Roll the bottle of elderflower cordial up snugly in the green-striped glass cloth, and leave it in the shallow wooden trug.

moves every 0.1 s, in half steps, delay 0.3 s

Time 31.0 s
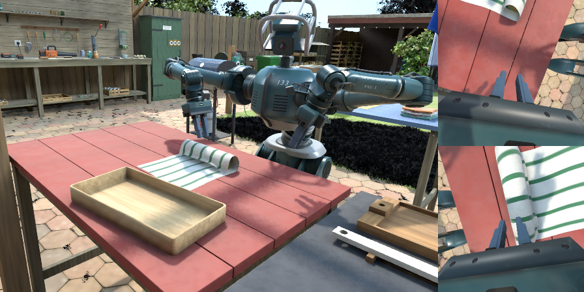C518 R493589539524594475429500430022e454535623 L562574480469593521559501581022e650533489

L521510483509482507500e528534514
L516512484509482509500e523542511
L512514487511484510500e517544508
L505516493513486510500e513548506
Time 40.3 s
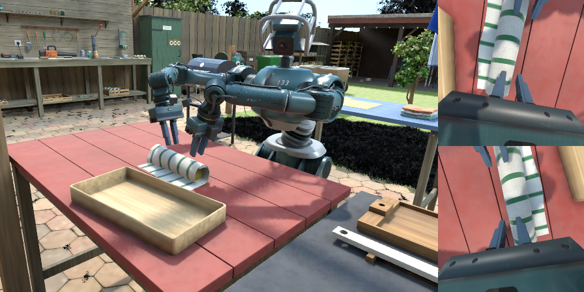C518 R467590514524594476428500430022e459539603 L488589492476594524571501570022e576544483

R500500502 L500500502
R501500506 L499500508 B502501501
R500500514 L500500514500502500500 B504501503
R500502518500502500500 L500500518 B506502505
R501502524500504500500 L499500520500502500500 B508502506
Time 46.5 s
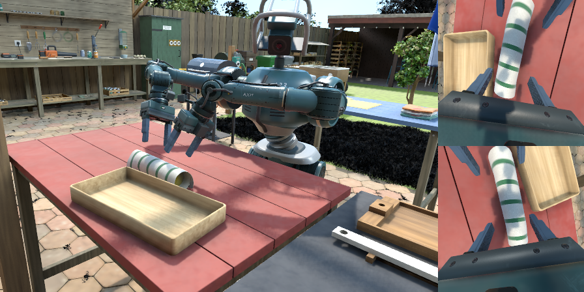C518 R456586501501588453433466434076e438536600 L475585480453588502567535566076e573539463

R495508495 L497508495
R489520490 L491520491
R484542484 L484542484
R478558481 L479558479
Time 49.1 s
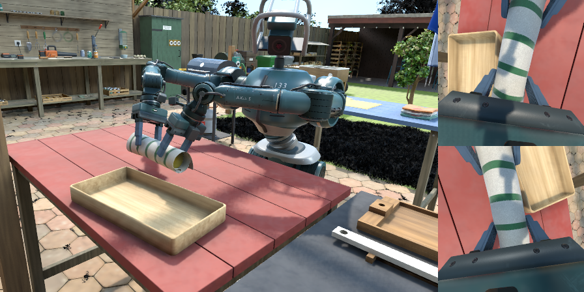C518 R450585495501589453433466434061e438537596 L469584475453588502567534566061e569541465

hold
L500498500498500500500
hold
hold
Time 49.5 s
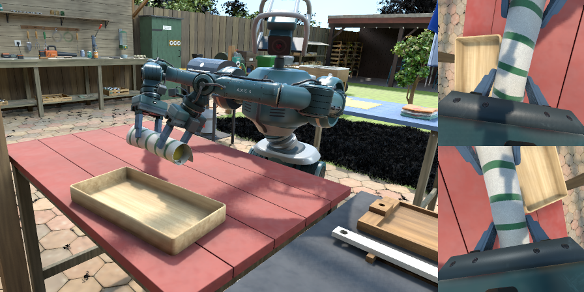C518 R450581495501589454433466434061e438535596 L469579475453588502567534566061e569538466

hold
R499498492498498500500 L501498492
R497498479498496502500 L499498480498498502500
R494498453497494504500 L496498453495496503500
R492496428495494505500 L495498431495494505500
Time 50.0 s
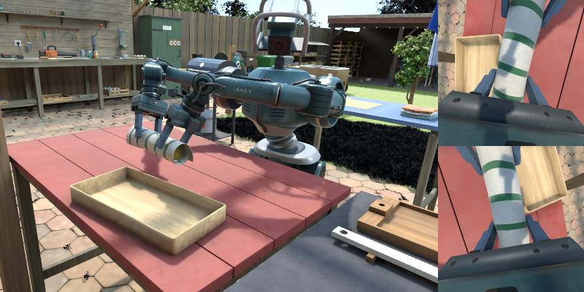C518 R450581495501589453433466434061e438535596 L469580475453588502567534566061e568538466

R488496412493492505500 L494496414493494505500
R487496405493490505500 L492496410493492505500
R485496405493492507500 L492494408491492507500
R487496405493492507500 L492496408491492507500
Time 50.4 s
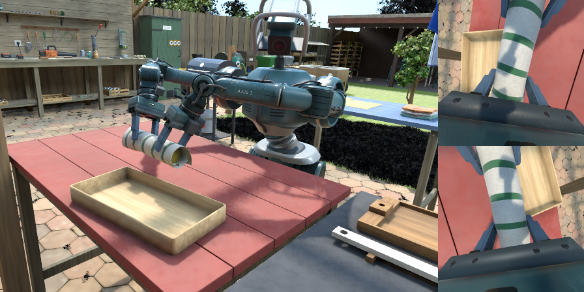C518 R449581486501587452435463433061e440535588 L468580466452587499565537567061e569539466

R487496403493490507500 L492496408491492507500e483500508
R487498405493490507500 L492496410493492505500
R487506407493492507500 L492502412493492505500
R488516414493492505500 L493514416493492507500
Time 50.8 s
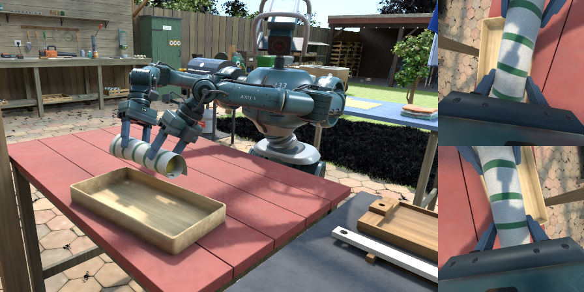C518 R446580466500585447441458432061e445537570 L466579447448585492559542568061e568542466

R491540434495492505500 L495536435493494505500
R494560455 L498556455495496503500
R498560482 L499556480496496501500
R504550501502498500500 L505546497500498498500
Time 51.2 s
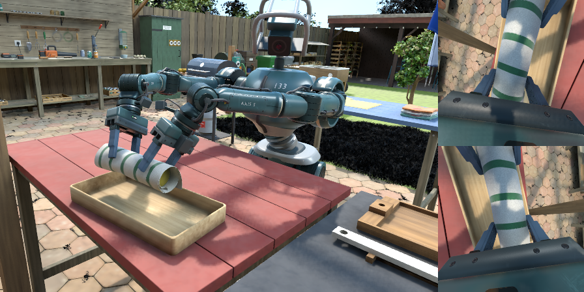C518 R443582446500582443446452430061e458542551 L465581428445583486554547570061e561544469

R511536520509498495500 L512532516507498495500
R520532531514498490500 L521528527513498492500
R526530534516498488500 L526528530516500490500
R526528534516498490500 L524526530516500490500
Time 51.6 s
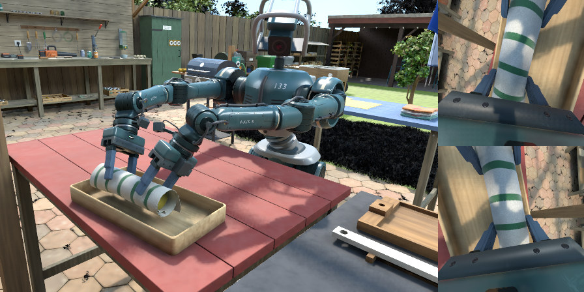C518 R443593440500582443448451430061e465549544 L465593423446582483552549570061e559550471

R519518527513498494500 L517516523511498491500
R510510517509498495500 L510506514
R505510509 L505506505
L504506501502500498500
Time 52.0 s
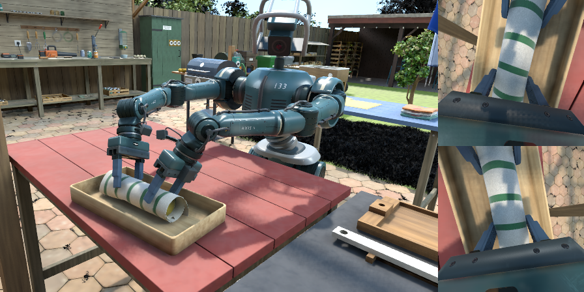C518 R447600446507587451445462426061e462551546 L469599429452587492555538574061e562553469

hold
hold
R503512505504500501515 L502508500500500498515
Le498492500
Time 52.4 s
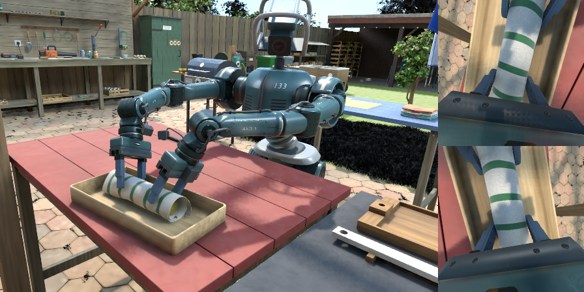C518 R448600448508588452444464425061e461551547 L470600430453588494556535575061e563553468

hold
L500498502
R500498500
R502490502 L501490504
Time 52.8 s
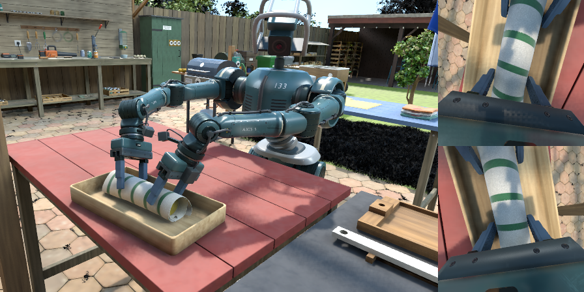C518 R449602448508588454444465425071e461551547 L470601430453588494556535575071e563553468

R505476507 L505476507
R510450516 L510450514
R515428522500500500507 L517430521500498500507
R516420530 L527424526
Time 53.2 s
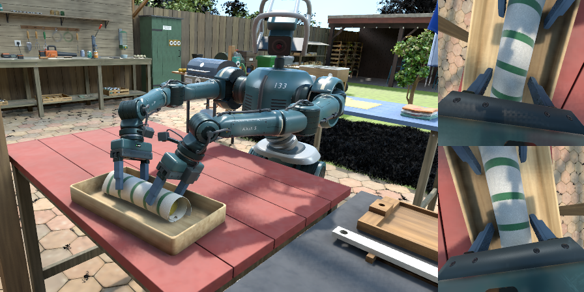C518 R449601448508588454444466424076e461551547 L470600431453588494556534575076e563552468

R515428540500498500519e468454544 L537430527502500500516
R510442560e457460563 L555444528
R507454580500500498518e450466582 L573454528500500500518
R506460590 L585462530
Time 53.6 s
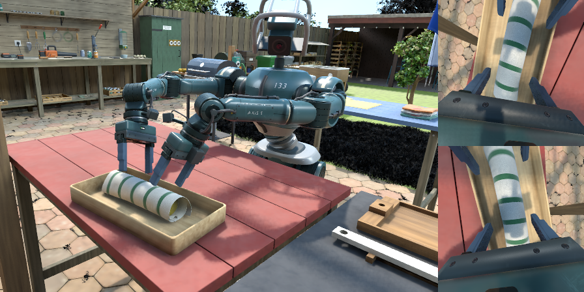C518 R451590452508588454444466424082e456543553 L473589434453588494555535576083e569545465

R506460592 L587462530
R504468575 L573470526
R503478555500500500500 L552478519
R502490531 L527490510
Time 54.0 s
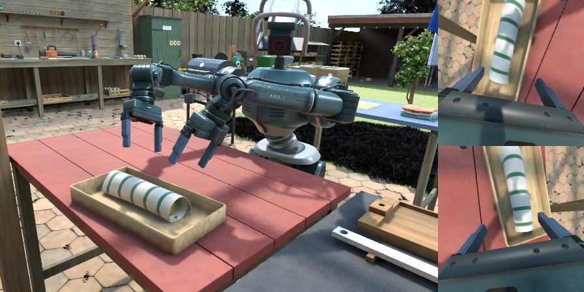C518 R453578468508588454444466424109e447536569 L488577441453588493555535576109e586540459

L510496503
hold
hold
hold
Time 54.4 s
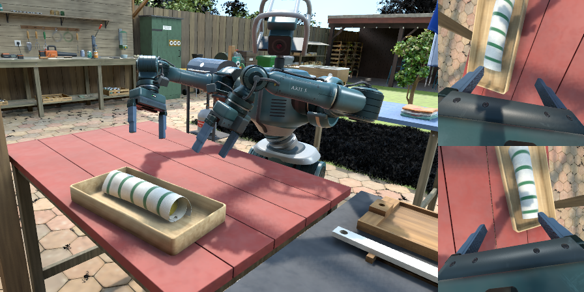C518 R454573481508588454444465425109e442533580 L499571445453588493555535576109e598538457

hold
hold
hold
hold
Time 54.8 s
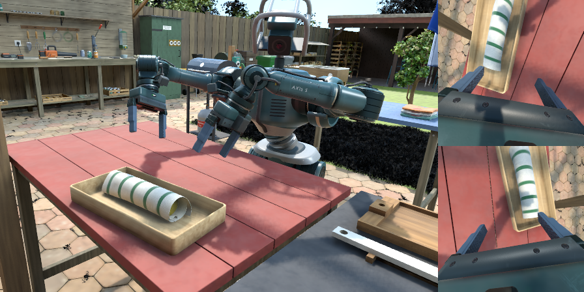C518 R454573481508588454444466424109e442533580 L500571445453588494555535576109e598538457

hold
hold
hold
hold
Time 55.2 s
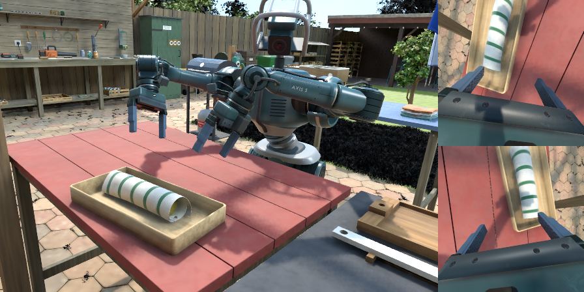C518 R454573481508588454444466424109e442533580 L500571445453588494556535576109e598538457

hold
hold
hold
hold
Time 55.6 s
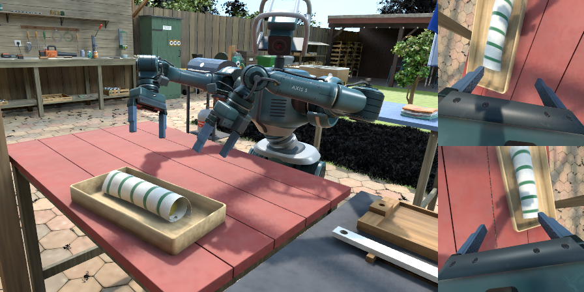C518 R454573481508588454444466424109e442533580 L500571445453588494556535576109e598538457

done
